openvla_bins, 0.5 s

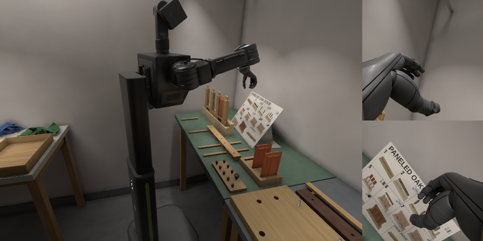R 439 -222 1249, -1 92 39, 94 -12 32, 31, tips 13 18 104, 18 61 105, 3 61 105, -10 61 102, -23 62 92. L 202 -328 1336, 97 3 22, 6 92 -39, 62, tips 13 -2 104, 18 -77 105, 3 -77 106, -11 -78 102, -23 -78 91. Base. Camera 640, 0 -92 -39

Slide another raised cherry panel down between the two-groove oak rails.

122 162 88 127 89 111 97 128 128 128 128 128 128 128 128 128 128 128 128 128 128 128 128 128 129 128 128 128 196 128 128 128 128 128 128 128 128 128 128 128 128 128 128 128 128 128 128
